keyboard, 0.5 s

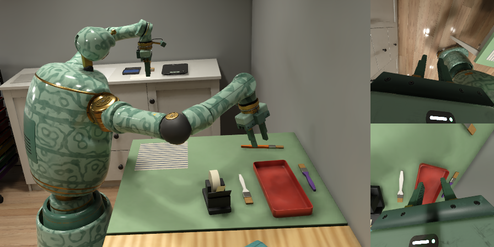R 226 614 1198, 28 96 -1, 80 -23 56, 42. L -208 529 1800, 0 100 0, 2 0 -100, 27. Base. Camera 738, -2 41 91, 100 5 0

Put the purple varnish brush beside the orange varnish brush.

R> d93 f46 s46 i8 e22 l5 x5 L> x1
